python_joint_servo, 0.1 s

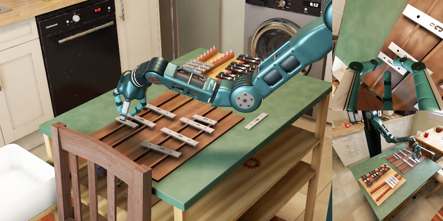R joints -51 37 73 -29 -54 -148, 523 451 58, 34 17 -93, -84 -38 -38, 30, tips 0 -23 153, 21 12 152, -20 12 152. Torso joints 646. Base. Camera -758 879 802, 80 -36 -48, -43 -90 -5
arm.servo_j([-0.899, 0.644, 1.276, -0.504, -0.944, -2.584])
arm.gripper.move(0.030)
arm.move_thumb(0.000, -0.023, 0.153)
arm.move_index(0.021, 0.012, 0.152)
arm.move_middle(-0.020, 0.012, 0.152)
torso.move(0.646)
base.move(0.000, 0.000, 0.000)

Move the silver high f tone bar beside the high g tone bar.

arm.servo_j([-0.898, 0.641, 1.269, -0.507, -0.934, -2.575])
arm.gripper.move(0.031)
